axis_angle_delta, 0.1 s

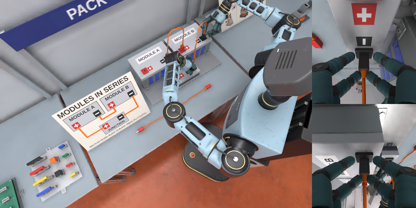R 408 -452 169, 30 54 -79, -87 49 0, 29, tips 19 -22 131, 19 22 131, -19 12 130, -19 -10 129. L 404 -234 99, -30 -53 -79, 87 -50 0, 29, tips 19 22 131, 19 -22 131, -19 -11 129, -19 11 128. Base. Camera 253 382 1012, 23 -31 -92, -88 -47 -6

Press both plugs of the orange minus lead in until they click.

right position: -0.1 -0.1 0.2; rotation: 0.11 -0.84 -0.53 0.2; gripper: 2.8; thumb: 0.0 0.0 0.0; index: 0.0 0.0 0.0; middle: 0.0 0.1 0.0; ring: 0.0 0.0 -0.1
left position: 0.1 0.2 0.3; rotation: -0.93 0.22 0.31 0.2; gripper: 3.3; thumb: 0.0 0.2 0.0; index: 0.0 -0.2 0.0; middle: 0.0 -1.9 0.3; ring: 0.0 1.9 0.3
base: 0.0 0.0 0.0
